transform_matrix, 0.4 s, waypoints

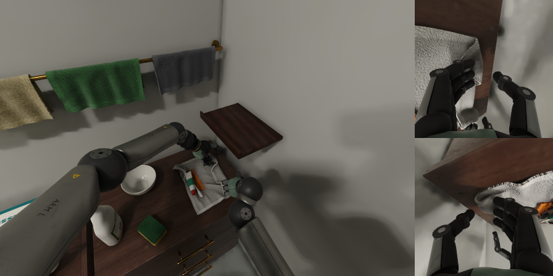R 533 -190 50, 58 -4 -81, -5 100 -8, 34, tips 0 -27 145, 23 25 147, 0 25 147, -23 25 147. L 711 -123 54, 22 -57 -79, 27 -74 61, 34, tips 0 27 145, 23 -25 146, 0 -25 146, -23 -25 146. Base. Head -8 42. Camera 138 -12 706, 73 -10 -67, -14 -99 0
right matrix: -0.810 -0.046 0.584 0.533 -0.083 0.996 -0.037 -0.190 -0.580 -0.079 -0.811 0.050; gripper: 0.034; thumb: 0.000 -0.027 0.145; index: 0.023 0.025 0.147; middle: 0.000 0.025 0.147; ring: -0.023 0.025 0.147
left matrix: 0.936 0.275 0.222 0.711 0.353 -0.744 -0.567 -0.123 0.009 0.609 -0.793 0.054; gripper: 0.034; thumb: 0.000 0.027 0.145; index: 0.023 -0.025 0.146; middle: 0.000 -0.025 0.146; ring: -0.023 -0.025 0.146
base: 0.000 0.000 0.000
head: -0.140 0.732

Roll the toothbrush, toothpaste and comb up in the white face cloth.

right matrix: -0.809 -0.102 0.579 0.527 -0.119 0.993 0.009 -0.167 -0.576 -0.062 -0.815 0.086; index: 0.023 0.026 0.147
left matrix: 0.935 0.294 0.196 0.704 0.354 -0.787 -0.506 -0.099 0.005 0.543 -0.840 0.090; thumb: 0.000 0.027 0.144
